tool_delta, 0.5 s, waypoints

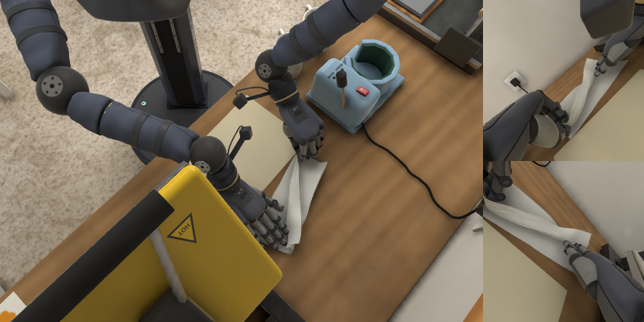R 7 872 199, -6 99 -10, 79 -2 -62, 30, tips 56 104 74, 26 144 97, 4 154 102, -18 145 97, -40 123 85. L 134 839 337, 17 93 -31, -52 36 78, 0, tips 15 -42 123, 21 -55 125, 4 -51 124, -12 -49 122, -28 -52 109. Camera 859, -1 93 36, 100 1 0

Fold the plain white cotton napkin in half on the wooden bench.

R500500500500500500499t500500501i500500500m500499501r500500500l500500500 L500500500511495508500t501494498i499506498m500500500r500500500l500499500
